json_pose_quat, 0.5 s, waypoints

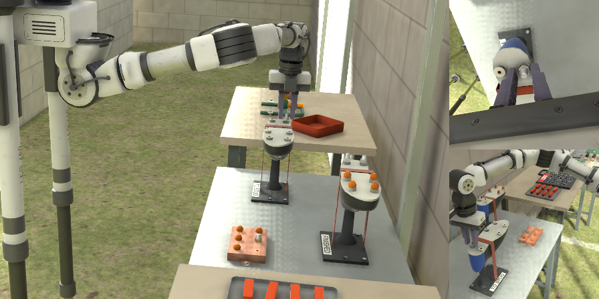R 713 316 914, 0 1 -100, 99 11 0, 22. Base. Camera 694 -1419 1390, -8 94 -32, 99 10 5
{"arm": {"position": [0.713, 0.316, 0.914], "rotation": [0.004, -0.668, -0.744, -0.004], "gripper": 0.022}, "base": [0.000, 0.000, 0.000]}

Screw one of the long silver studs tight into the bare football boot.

{"arm": {"position": [0.714, 0.315, 0.913], "rotation": [0.002, -0.245, -0.969, -0.006]}, "base": [0.000, 0.001, 0.000]}
